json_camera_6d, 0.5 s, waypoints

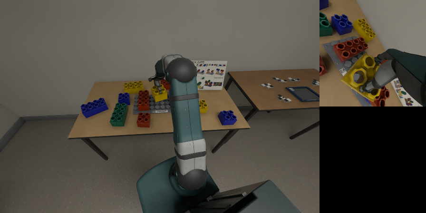R -10 -135 915, 15 78 61, -32 -55 77, 83, tips 15 0 125, 21 98 127, 4 97 125. Base. Camera 856, 0 -66 -75
{"arm": {"position": [-0.010, -0.135, 0.915], "rotation": [-0.935, 0.311, -0.168, -0.321, -0.547, 0.773], "gripper": 0.083, "thumb": [0.015, 0.000, 0.125], "index": [0.021, 0.098, 0.127], "middle": [0.004, 0.097, 0.125]}, "base": [0.000, 0.000, 0.000]}

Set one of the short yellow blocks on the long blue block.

{"arm": {"position": [-0.009, -0.136, 0.914], "rotation": [-0.936, 0.310, -0.169, -0.321, -0.547, 0.773], "gripper": 0.068, "thumb": [0.016, 0.015, 0.126], "index": [0.021, 0.090, 0.128], "middle": [0.004, 0.087, 0.125]}, "base": [0.123, -0.014, -0.233]}
